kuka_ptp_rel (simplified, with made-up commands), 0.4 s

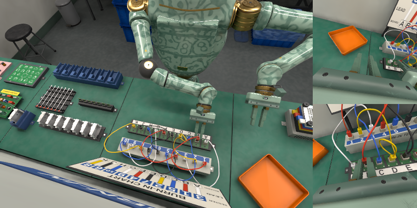R joints 74 -15 -104 70 46 -98 131, 524 148 65, 81 1 -59, 1 -100 -1, 13. L joints 96 91 -112 138 32 -57 94, 456 362 171, 82 0 -58, 0 -100 0, 21. Torso joints 343. Base. Camera 812 88 818, -47 -21 -86, -26 96 -9

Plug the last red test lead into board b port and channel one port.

R: PTP_REL {A1 -0.77, A2 -0.16, A3 -0.70, A4 -1.17, A5 -1.11, A6 1.32, A7 -0.13}
R: GRIP(0.4)
